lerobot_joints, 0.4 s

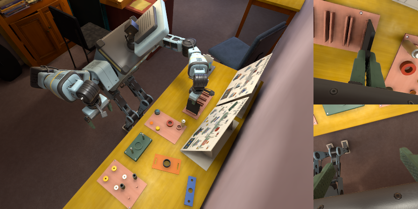R joints 55 129 -4 109 132 -98 13, 318 -467 333, 0 0 -100, 0 -100 0, 110. L joints 131 4 -92 59 99 -94 55, 605 12 142, 0 0 -100, 0 -100 0, 5. Torso joints 341. Base. Camera 811 -670 1112, -34 45 -83, 81 58 -1
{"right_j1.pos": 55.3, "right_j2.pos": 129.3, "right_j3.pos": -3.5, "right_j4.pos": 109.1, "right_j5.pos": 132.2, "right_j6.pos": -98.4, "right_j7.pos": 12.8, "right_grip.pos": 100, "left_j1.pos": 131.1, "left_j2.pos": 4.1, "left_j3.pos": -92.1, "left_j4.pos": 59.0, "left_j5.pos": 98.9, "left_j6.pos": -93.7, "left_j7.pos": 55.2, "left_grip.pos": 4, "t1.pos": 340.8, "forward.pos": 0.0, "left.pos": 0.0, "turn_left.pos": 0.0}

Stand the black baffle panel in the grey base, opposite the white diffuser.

{"right_j1.pos": 55.2, "right_j2.pos": 129.4, "right_j3.pos": -3.4, "right_j4.pos": 109.2, "right_j5.pos": 132.3, "right_j6.pos": -98.4, "right_j7.pos": 12.9, "right_grip.pos": 100, "left_j1.pos": 134.8, "left_j2.pos": 8.9, "left_j3.pos": -90.9, "left_j4.pos": 64.1, "left_j5.pos": 101.3, "left_j6.pos": -96.8, "left_j7.pos": 56.0, "left_grip.pos": 0, "t1.pos": 340.9, "forward.pos": -0.1, "left.pos": 0.0, "turn_left.pos": 0.0}
